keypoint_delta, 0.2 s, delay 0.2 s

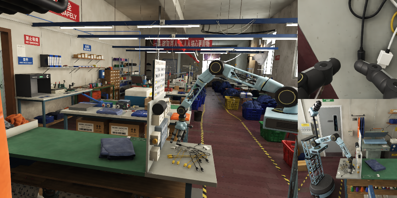R 311 645 1838, 3 99 10, -59 10 -80, 22, tips 0 -24 176, 30 124 157, 0 22 178, -30 125 157. Base. Camera 702, 0 15 99, 100 -3 0

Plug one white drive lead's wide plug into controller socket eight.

R474513505495501498501500504t500500500i500500500m500500500r500500501
